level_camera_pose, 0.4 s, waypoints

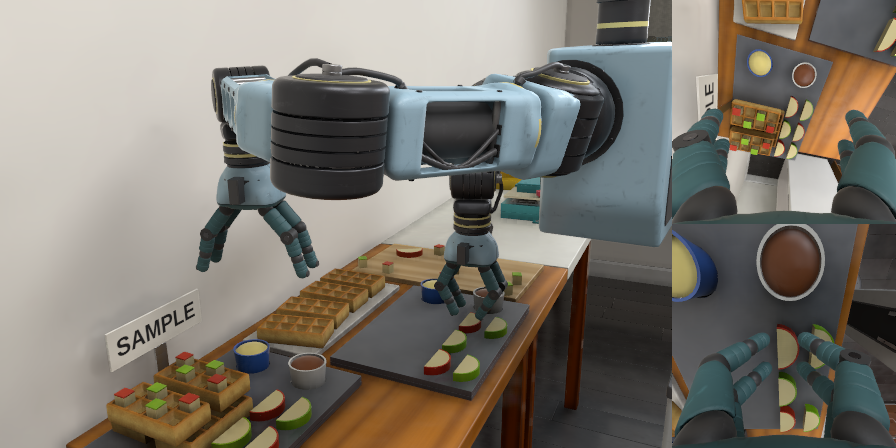R 210 430 961, 0 100 0, 86 0 -50, 28, tips 19 -22 131, 19 22 131, -19 22 131, -19 -22 131. L -117 270 772, 1 100 0, 96 0 -29, 112, tips 19 71 128, 19 -71 128, -19 -71 128, -19 71 128. Base. Camera 1331, -1 28 96, 100 4 0
R553607490500600500586500450028t500500500i500500500m500500500r500500500 L471568443501600500596500471112t500500500i500500500m500500500r500500500 B500500500

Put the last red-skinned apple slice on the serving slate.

R547600529500600500559500419028t500501500 Lt500500499r500500499
